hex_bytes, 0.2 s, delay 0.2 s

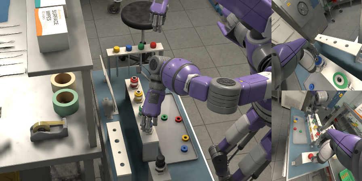R 112 994 1493, -1 100 1, -39 0 -92, 40, tips 15 19 124, 24 74 125, 6 74 126, -9 41 66. L 54 1114 1034, 0 100 0, 26 0 97, 40, tips 15 -19 124, 24 -74 125, 6 -74 125, -10 -40 66. Base. Camera 1268, 0 68 74, 100 -1 0

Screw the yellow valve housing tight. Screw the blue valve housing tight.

8008008008008008009528008008008008008008008008008008008008028007F67F68085C1950800800800800800800800800800800800800800800800
